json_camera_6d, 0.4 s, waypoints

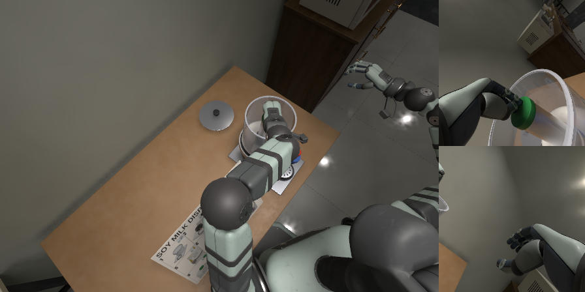R 444 -230 771, -52 -14 84, -47 -77 -42, 32, tips 12 16 104, 18 62 105, 4 61 105, -10 62 102. L 179 -108 789, 4 6 100, -1 100 -6, 0, tips 12 -42 101, 21 -40 105, 3 -38 103, -9 -37 45. Base. Camera 1030, -3 -41 -91
{"right": {"position": [0.444, -0.230, 0.771], "rotation": [-0.714, 0.616, -0.333, -0.471, -0.775, -0.422], "gripper": 0.032, "thumb": [0.012, 0.016, 0.104], "index": [0.018, 0.062, 0.105], "middle": [0.004, 0.061, 0.105], "ring": [-0.010, 0.062, 0.102]}, "left": {"position": [0.179, -0.108, 0.789], "rotation": [0.999, 0.005, -0.035, -0.007, 0.998, -0.062], "gripper": 0.000, "thumb": [0.012, -0.042, 0.101], "index": [0.021, -0.040, 0.105], "middle": [0.003, -0.038, 0.103], "ring": [-0.009, -0.037, 0.045]}, "base": [0.000, 0.000, 0.000]}

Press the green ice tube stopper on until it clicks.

{"right": {"position": [0.444, -0.230, 0.772], "rotation": [-0.714, 0.616, -0.333, -0.471, -0.774, -0.423], "gripper": 0.033, "thumb": [0.012, 0.016, 0.104], "index": [0.018, 0.062, 0.105], "middle": [0.004, 0.061, 0.105], "ring": [-0.010, 0.062, 0.102]}, "left": {"position": [0.179, -0.110, 0.784], "rotation": [0.999, 0.005, -0.035, -0.007, 0.998, -0.065], "gripper": 0.000, "thumb": [0.011, -0.037, 0.101], "index": [0.022, -0.042, 0.105], "middle": [0.004, -0.041, 0.105], "ring": [-0.009, -0.035, 0.049]}, "base": [0.000, 0.000, 0.000]}
